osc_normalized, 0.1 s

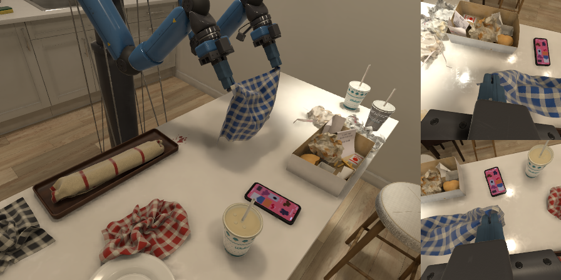R 633 -82 1210, 64 0 -77, 0 -100 0, 3. L 635 169 1207, 64 -1 -77, -1 -100 1, 2. Base. Camera 1043 -650 1560, -48 61 -63, 73 67 9

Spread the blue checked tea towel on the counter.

[-0.001, 0.002, 0.003, 0.000, 0.000, 0.000, 0.92, 0.000, 0.000, 0.000, 0.000, 0.000, 0.000, 0.93, 0.000, 0.000, 0.000]
